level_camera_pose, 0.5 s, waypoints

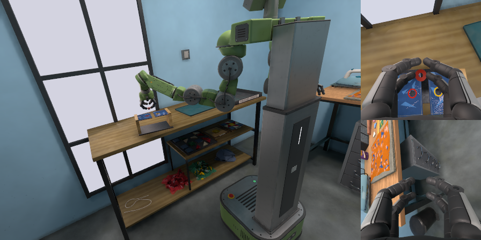R 1018 437 1263, 66 72 -22, -74 58 -33, 22, tips 18 -19 147, 18 19 146, -18 19 146, -18 -19 146. L -264 335 1134, -14 82 56, 97 0 24, 3, tips 18 11 143, 18 -7 142, -18 -18 146, -18 19 145. Base. Camera 1290, -4 38 92, 99 11 0
R755609566566572478426558467022t500500500i500500500m500500500r500500500 L434584534486582556597500524003t500500500i500500500m500500500r500500500 B500500500

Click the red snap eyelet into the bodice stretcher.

L429584531485582555597501525002i500500501m500511497r500489497
